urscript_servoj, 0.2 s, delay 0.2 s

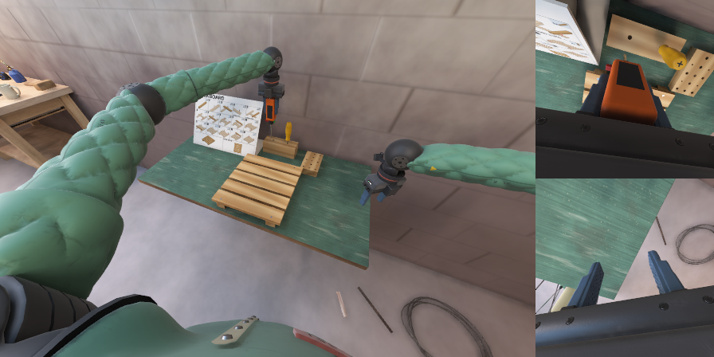R joints 97 63 -110 127 -97 76 -138, 605 -286 127, 0 0 -100, 39 -92 0, 61. L joints 89 28 -84 71 87 -95 34, 968 151 259, -1 0 -100, -15 -99 0, 42. Torso joints 690. Base. Head 11 45. Camera 145 12 650, 68 13 -72, 18 -98 0
servoj([1.6894, 1.0909, -1.9239, 2.2126, -1.6865, 1.3335, -2.4160]) # right
rq_move(113) # right
servoj([1.5510, 0.4872, -1.4582, 1.2352, 1.5192, -1.6565, 0.5896]) # left
rq_move(158) # left
set_torso([0.690])
set_base([0.000, 0.000, 0.0000])
set_head([0.1843, 0.7904])

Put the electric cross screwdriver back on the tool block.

servoj([1.6939, 1.0908, -1.9215, 2.2166, -1.6831, 1.3375, -2.4129]) # right
servoj([1.5570, 0.4230, -1.4731, 1.1144, 1.5115, -1.6368, 0.4722]) # left
rq_move(181) # left
set_torso([0.687])
set_base([0.000, 0.000, 0.0004])
set_head([0.1832, 0.7901])
